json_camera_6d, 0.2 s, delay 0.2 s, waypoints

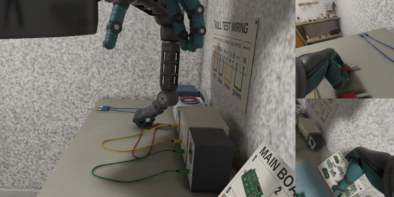R 4 -80 367, -1 99 17, 93 -5 35, 96, tips 15 -12 123, 21 106 124, 4 106 125, -13 107 122. L -22 131 1251, -2 74 67, 100 3 -1, 2, tips 18 -34 106, 18 -58 108, 7 -44 66, -10 -41 57. Base. Camera 495, 2 -96 -30
{"right": {"position": [0.004, -0.080, 0.367], "rotation": [-0.358, -0.158, 0.920, 0.934, -0.053, 0.354], "gripper": 0.096, "thumb": [0.015, -0.012, 0.123], "index": [0.021, 0.106, 0.124], "middle": [0.004, 0.106, 0.125], "ring": [-0.013, 0.107, 0.122]}, "left": {"position": [-0.022, 0.131, 1.251], "rotation": [0.030, -0.672, 0.740, 0.999, 0.032, -0.012], "gripper": 0.002, "thumb": [0.018, -0.034, 0.106], "index": [0.018, -0.058, 0.108], "middle": [0.007, -0.044, 0.066], "ring": [-0.010, -0.041, 0.057]}, "base": [0.000, 0.000, 0.000]}

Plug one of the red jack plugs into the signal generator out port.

{"right": {"position": [0.005, -0.080, 0.367], "rotation": [-0.358, -0.158, 0.920, 0.934, -0.053, 0.354], "gripper": 0.096, "thumb": [0.015, -0.012, 0.123], "index": [0.021, 0.106, 0.124], "middle": [0.004, 0.106, 0.125], "ring": [-0.013, 0.107, 0.122]}, "left": {"position": [-0.014, 0.073, 1.278], "rotation": [0.278, -0.655, 0.703, 0.955, 0.111, -0.275], "gripper": 0.000, "thumb": [0.019, -0.036, 0.105], "index": [0.019, -0.053, 0.106], "middle": [0.007, -0.044, 0.063], "ring": [-0.010, -0.041, 0.057]}, "base": [0.000, 0.000, -0.001]}
